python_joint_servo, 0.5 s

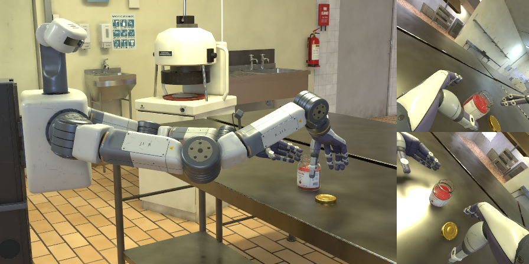R joints 77 33 -37 47 64 -80 -25, 745 -350 100, 0 0 -100, 89 46 0, 96, tips 15 -13 123, 21 104 125, 4 107 125, -12 107 122, -27 101 104. L joints 68 11 -71 66 -155 20 -59, 758 -115 88, 26 -93 -26, -96 -26 0, 96, tips 15 12 123, 22 -106 124, 4 -106 125, -12 -107 122, -28 -102 104. Torso joints 629. Base. Camera -45 -1526 497, 33 92 -20, 94 -34 -2
right.servo_j([1.352, 0.571, -0.652, 0.826, 1.118, -1.391, -0.430])
right.gripper.move(0.096)
right.move_thumb(0.015, -0.013, 0.123)
right.move_index(0.021, 0.104, 0.125)
right.move_middle(0.004, 0.107, 0.125)
right.move_ring(-0.012, 0.107, 0.122)
right.move_little(-0.027, 0.101, 0.104)
left.servo_j([1.196, 0.200, -1.238, 1.144, -2.698, 0.355, -1.027])
left.gripper.move(0.096)
left.move_thumb(0.015, 0.012, 0.123)
left.move_index(0.022, -0.106, 0.124)
left.move_middle(0.004, -0.106, 0.125)
left.move_ring(-0.012, -0.107, 0.122)
left.move_little(-0.028, -0.102, 0.104)
torso.move(0.629)
base.move(0.000, 0.000, 0.000)

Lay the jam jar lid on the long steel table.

right.servo_j([1.379, 0.614, -0.634, 0.919, 1.127, -1.480, -0.377])
right.move_thumb(0.015, -0.013, 0.122)
right.move_index(0.021, 0.106, 0.124)
right.move_middle(0.004, 0.107, 0.126)
right.move_ring(-0.012, 0.107, 0.121)
right.move_little(-0.028, 0.104, 0.102)
left.servo_j([1.210, 0.268, -1.247, 1.220, -2.655, 0.369, -1.034])
left.move_index(0.021, -0.106, 0.125)
left.move_middle(0.004, -0.107, 0.125)
left.move_little(-0.028, -0.105, 0.102)
